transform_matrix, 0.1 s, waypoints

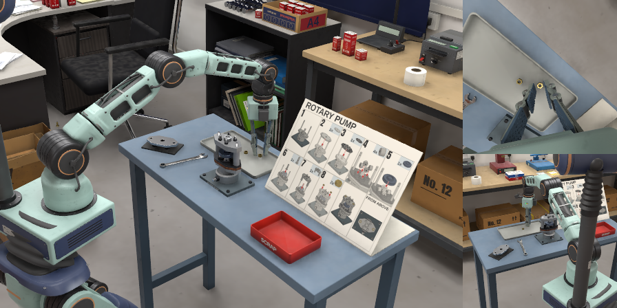R 665 -204 34, 1 1 -100, 64 -77 0, 23. Base. Camera -782 -1147 981, 70 52 -49, 60 -80 2
matrix: 0.766 0.643 0.007 0.665 0.642 -0.766 0.006 -0.204 0.010 0.000 -1.000 0.034; gripper: 0.023
base: 0.000 0.000 0.000

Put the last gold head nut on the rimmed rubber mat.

matrix: 0.766 0.643 0.007 0.656 0.643 -0.766 0.008 -0.209 0.010 -0.001 -1.000 0.076
base: 0.000 0.001 0.000
